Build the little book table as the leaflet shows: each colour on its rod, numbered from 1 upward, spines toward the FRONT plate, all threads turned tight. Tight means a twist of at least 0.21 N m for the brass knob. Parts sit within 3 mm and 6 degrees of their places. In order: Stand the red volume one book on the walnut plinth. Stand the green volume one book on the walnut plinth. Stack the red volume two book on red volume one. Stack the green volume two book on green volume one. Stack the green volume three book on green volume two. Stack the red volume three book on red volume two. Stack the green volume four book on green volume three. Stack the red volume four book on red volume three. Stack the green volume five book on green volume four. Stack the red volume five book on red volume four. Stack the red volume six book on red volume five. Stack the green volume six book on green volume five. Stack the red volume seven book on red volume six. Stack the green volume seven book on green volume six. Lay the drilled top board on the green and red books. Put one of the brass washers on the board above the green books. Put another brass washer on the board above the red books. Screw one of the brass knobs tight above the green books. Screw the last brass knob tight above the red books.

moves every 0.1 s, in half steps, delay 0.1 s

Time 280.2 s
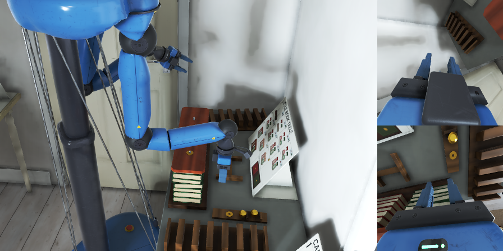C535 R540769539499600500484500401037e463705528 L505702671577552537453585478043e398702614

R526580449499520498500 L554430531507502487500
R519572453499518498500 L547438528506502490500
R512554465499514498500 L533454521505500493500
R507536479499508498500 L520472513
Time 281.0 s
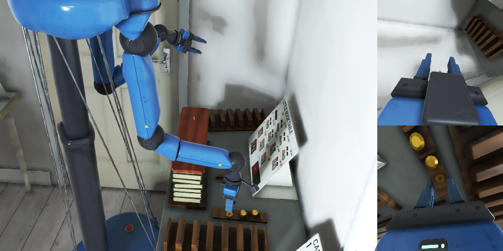C535 R546789526500600500467500406037e470705528 L518685679582542539461591484043e413705622

hold
hold
L502500499
R502500499
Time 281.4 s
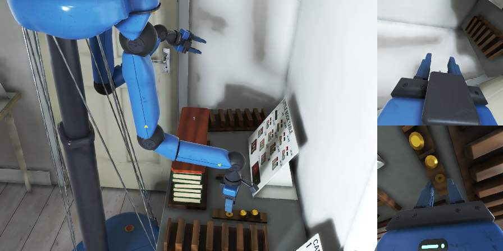C535 R546789526500600500467500405037e470705528 L518685679582542539461591484043e413705622

hold
R500500500
hold
hold
R500510500
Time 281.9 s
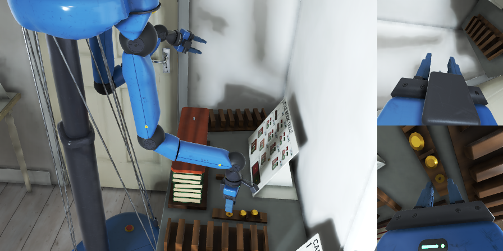C535 R546789526500600500467500405037e470705528 L518685679582542539461591484043e413705622

R499522503
R499532503
R498538501
R498536501
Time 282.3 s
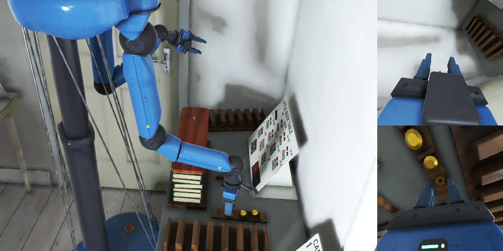C535 R546796527500600500467500405037e473705528 L518685679582542539461591484043e413705622

R498526501
R500516500
R500508500
hold
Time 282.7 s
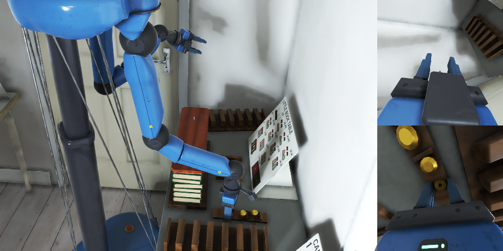C535 R546800527500600500467500405037e475705528 L518685679582542539461591484043e413705622

hold
R500502500500500500493
L502500499
hold
hold
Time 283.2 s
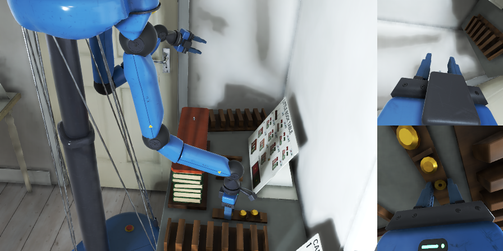C535 R546800527500600500467500405037e475705528 L518685679582542539461591484043e413705622

hold
R500502500501500502493
hold
hold
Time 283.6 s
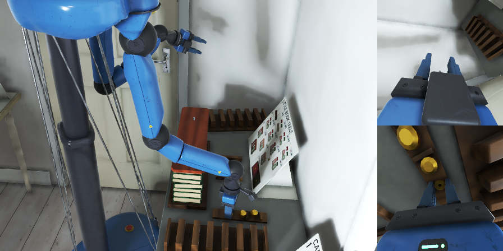C535 R546800527500600500467500406027e475705528 L518685679582542539461591484043e413705622

R500502500500500500493
hold
hold
R500498500
R500492500
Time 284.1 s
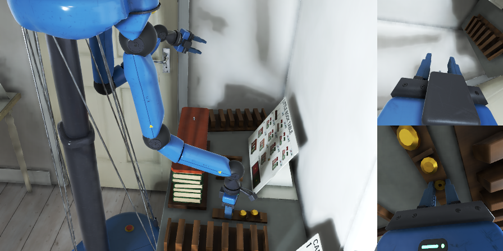C535 R546800527500600500467500406026e475705528 L518685679582542539461591484043e413705622

R500478500
R500464500
R497454499
R497454499498500501504
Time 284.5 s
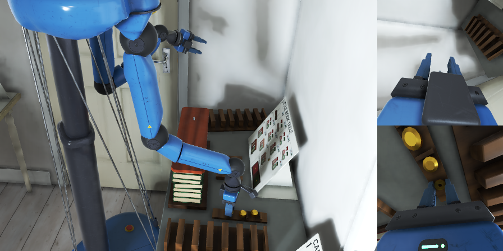C535 R546794527500600500467500406027e472705528 L518685679582542539461591484043e413705622

R500472500
R500492500500500500500
hold
hold
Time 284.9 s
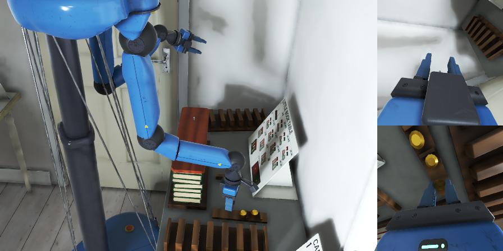C535 R546789527500600500467500406027e470705528 L518685679582542539461591484043e413705622

hold
hold
R499490512500498500500
R502478526500492500500
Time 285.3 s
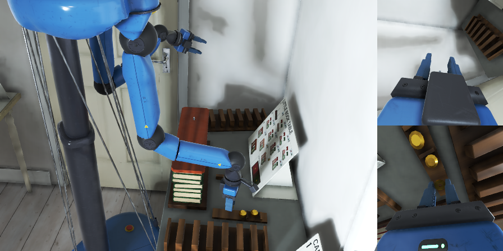C535 R546788528500600500469500405027e470705528 L518685679582542539461591484043e413705622

R500462545500486500500
R500446563500482500500
R498438572501480502500
R495438576501478502500
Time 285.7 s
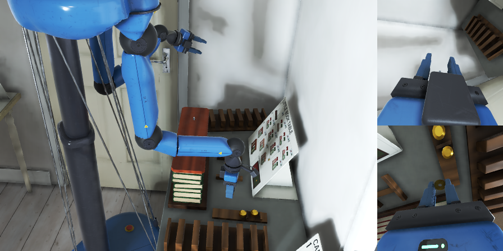C535 R546776542500600499482499402027e468705529 L518685679582542539461591484043e413705622

R493438580503476501500
R490438583503474501500
R486440583500474500500
R484444584500474500500
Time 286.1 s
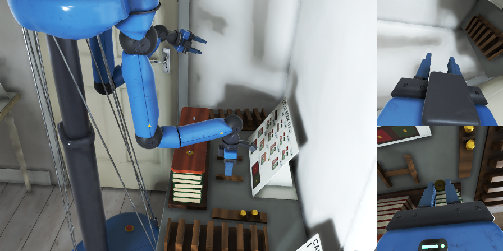C535 R543762561500600499502499400027e469705530 L518685679582542539461591484043e413705622

R480446586501472502500
R476448586501472502500
R470454587501470502500
R465458587501470502500
